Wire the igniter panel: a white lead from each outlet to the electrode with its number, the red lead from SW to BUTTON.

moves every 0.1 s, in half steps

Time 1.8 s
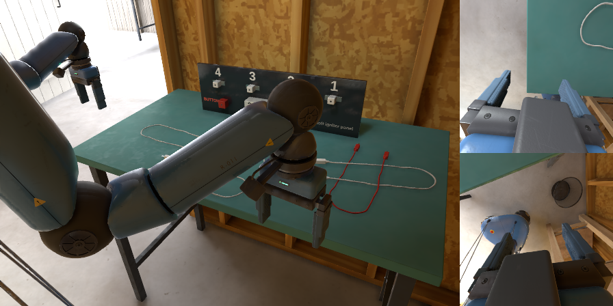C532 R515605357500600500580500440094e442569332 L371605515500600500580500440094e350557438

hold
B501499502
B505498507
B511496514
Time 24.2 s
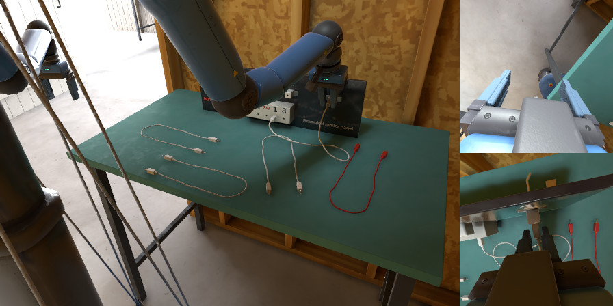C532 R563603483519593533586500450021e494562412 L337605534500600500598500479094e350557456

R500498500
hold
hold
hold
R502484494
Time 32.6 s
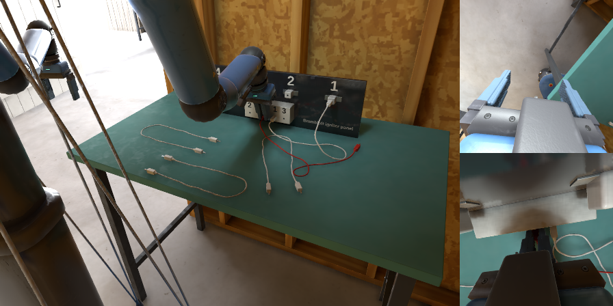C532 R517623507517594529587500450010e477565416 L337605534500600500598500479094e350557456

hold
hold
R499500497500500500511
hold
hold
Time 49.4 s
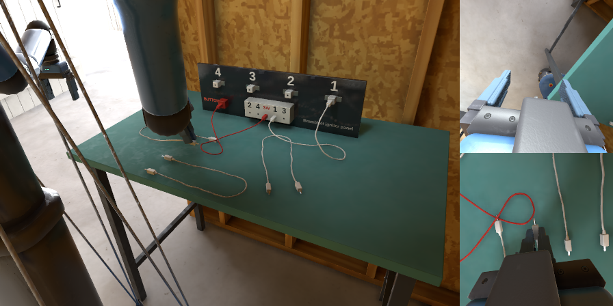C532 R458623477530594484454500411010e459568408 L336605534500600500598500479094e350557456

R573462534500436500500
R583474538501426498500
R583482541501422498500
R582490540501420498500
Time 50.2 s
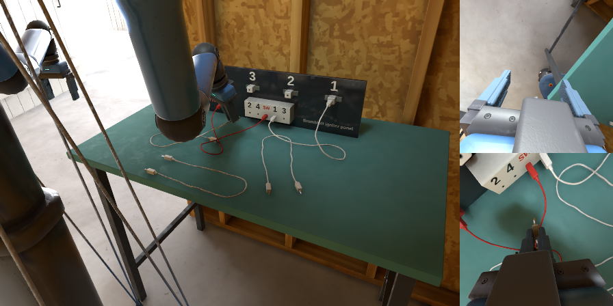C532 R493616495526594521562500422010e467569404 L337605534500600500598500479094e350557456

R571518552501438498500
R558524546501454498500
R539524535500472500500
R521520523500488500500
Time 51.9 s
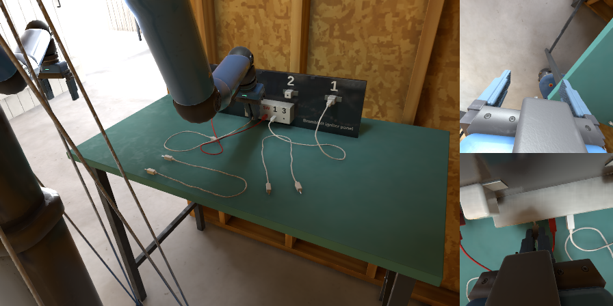C532 R509623509517594530587500450010e474565416 L336605534500600500598500479094e350557456

hold
hold
R504500505
R504500505
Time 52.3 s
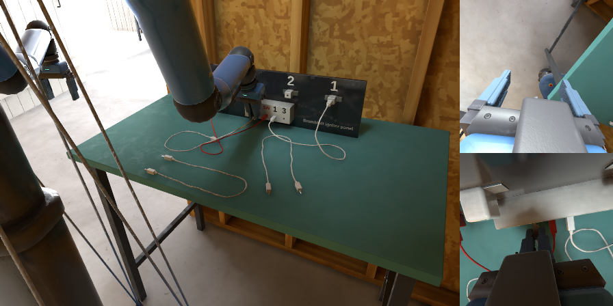C532 R509623510517594530587500450010e474565416 L336605534500600500598500479094e350557456

R507500512
R511500519501500498500
R515502524504500498500
R519502529
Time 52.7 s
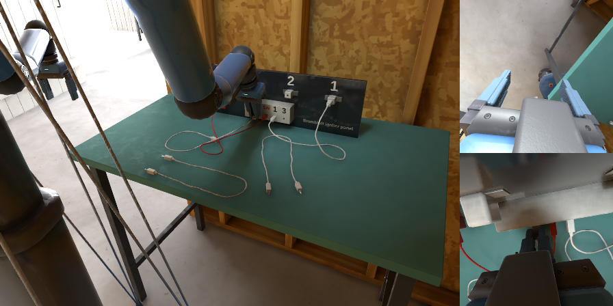C532 R510623511517594529587500450010e475564418 L336604533500600500598500479094e350557456

R517502528
hold
R508502513504500498500
R504500505503500499500
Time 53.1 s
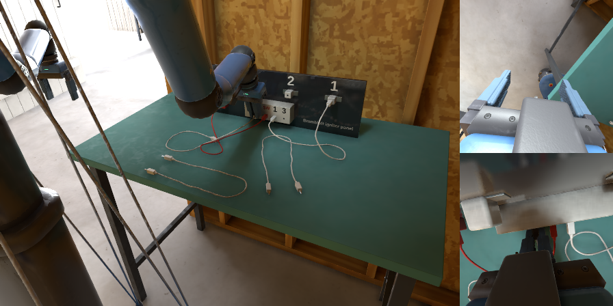C532 R510623511517594529587500450010e475564419 L336605533500600500598500479094e350557456

R500500500
R498500496500500500500
hold
hold
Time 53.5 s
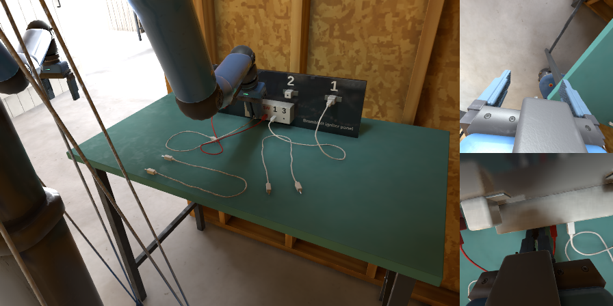C532 R510623511517594530587500450010e475565418 L337605534500600500598500479094e350557456

hold
hold
R498500496500500500511
hold
R498500496
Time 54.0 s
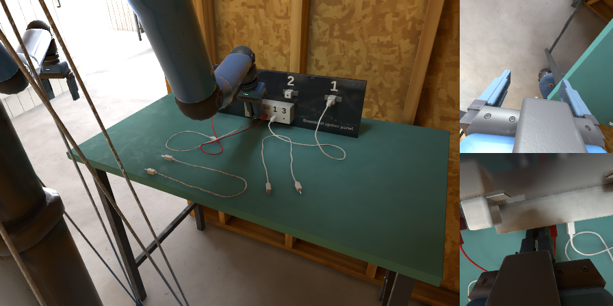C532 R510623511517594530587500450010e475565417 L337605534500600500598500479094e350557456

hold
hold
hold
hold
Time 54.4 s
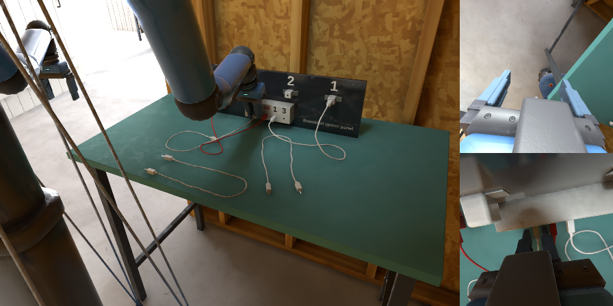C532 R509623511517594530587500450021e475565417 L337605534500600500598500479094e350557456

hold
R496482495
R492458487500502500500
R486432478500510500500
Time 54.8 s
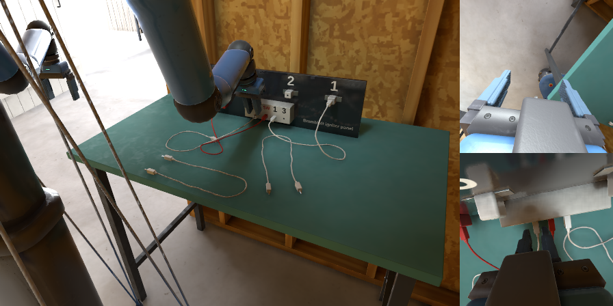C532 R508617509518594529586500449021e474565416 L337605534500600500598500479094e350557456

R474412471500520500500
R459412463500540500500
R451426462500562500500
R447460467499576502500
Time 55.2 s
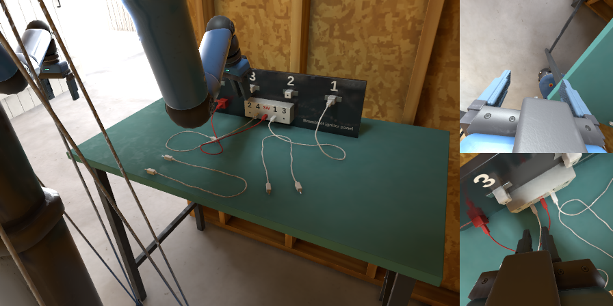C532 R499599501527594522562500422021e470567413 L337605534500600500598500479094e350557456

R447492475499582502500
R450518481498582499500
R452534485498582499500
R454542486500584500500
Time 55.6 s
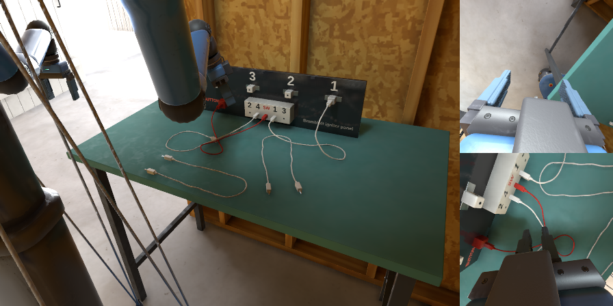C532 R488604497534594501504500400021e466566417 L337605534500600500598500479094e350557456

R452546485500584500500
R451550487500582500500
R450552488502580501500
R456552490502572501500
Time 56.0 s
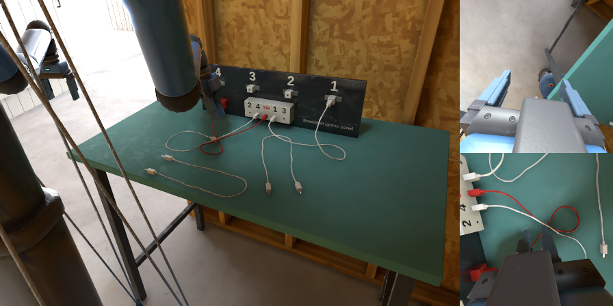C532 R479614494530594483452500412021e463562424 L337605534500600500598500479094e350557456

R465550491502560501500
R476542493502540501500
R485532497500522500500
R494516498
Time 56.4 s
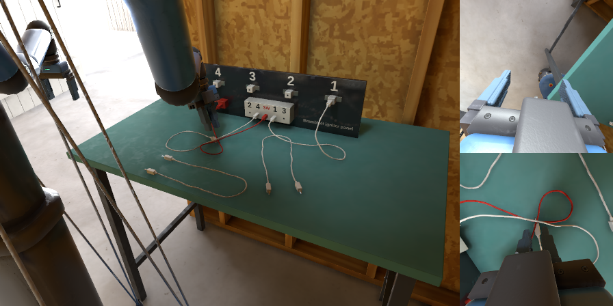C532 R473624493523594474426500433021e463560429 L337605534500600500598500479094e350557456

R500504500502502501500
R500500500
hold
R499498502500500500495
R492492509
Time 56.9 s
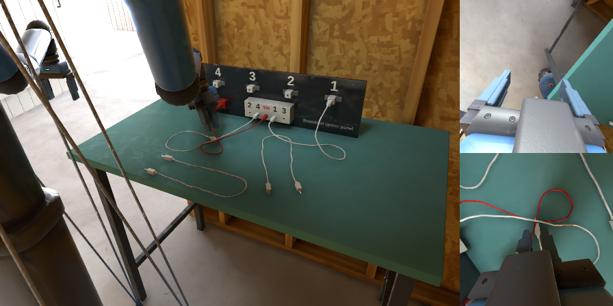C532 R473624493523594474425500434021e463560429 L337605534500600500598500479094e350557456

R483486518
R475492531
R467504538
R475520527
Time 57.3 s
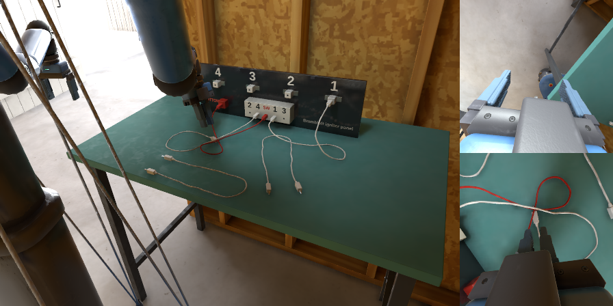C532 R468623499523594474425500434016e460556436 L337605534500600500598500479094e350557456

R488532514
R497538505
R501534498
R508524491
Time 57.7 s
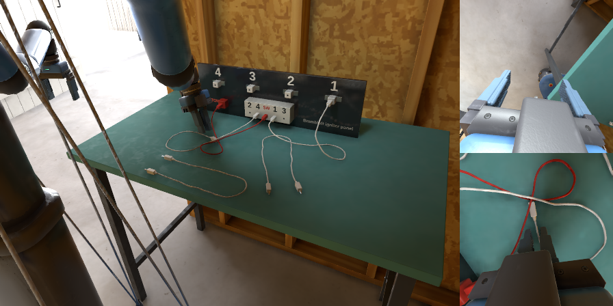C532 R466630501523594474425500434016e459553440 L337605534500600500598500479094e350557456

R514512486
R515504481
R516500479
R516498479
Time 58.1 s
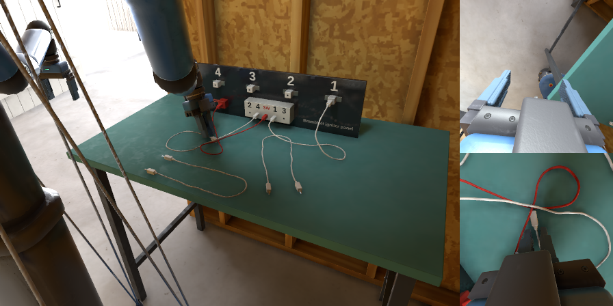C532 R469632497523594474425500434016e461556435 L337605534500600500598500479094e350557456

R517498482
R517500482
R514500483
R508500488
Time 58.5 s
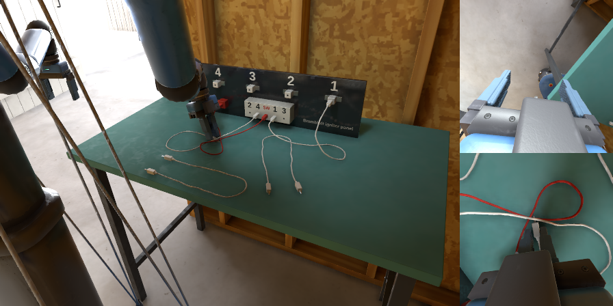C532 R473632493523594474425500434016e463559430 L337605534500600500598500479094e350557456

hold
R501500498
hold
R500500500500498500483
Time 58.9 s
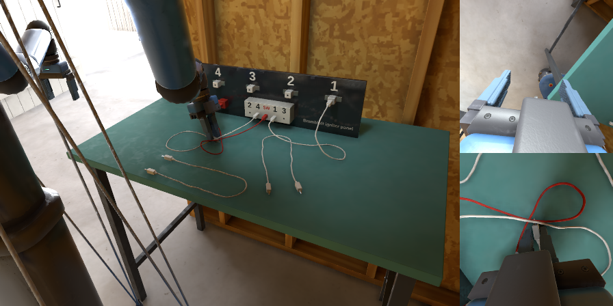C532 R473632493523594474425500433016e463560430 L337605534500600500598500479094e350557456

hold
R500500500500500500500
hold
hold
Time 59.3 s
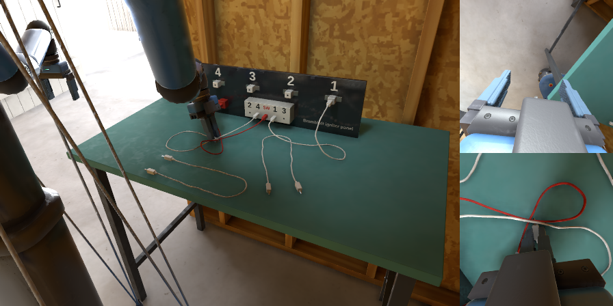C532 R473632493523594474426500433010e463560430 L337605534500600500598500479094e350557456

hold
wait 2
R491496503
R478494507
R468490512
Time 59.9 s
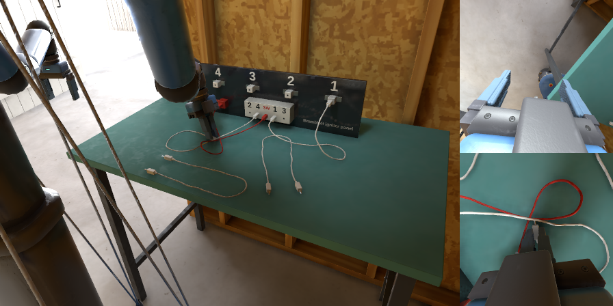C532 R472632493523594474426500433010e462559431 L337605534500600500598500479094e350557456

R464484515
R476474511
R492464504500494500500
R501444513500476500500
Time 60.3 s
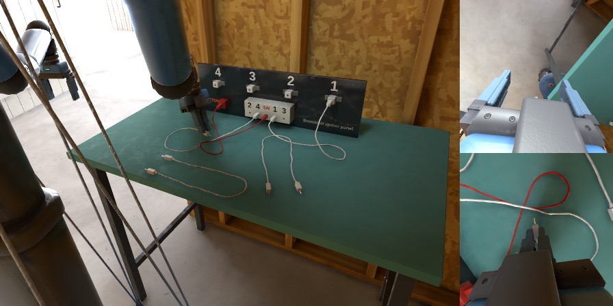C532 R466628496523594475426500433010e460558432 L336605534500600500598500479094e350557456

R504430522500458500500
R505432529500442500500
R505444537500430500500
R504456541498424499500
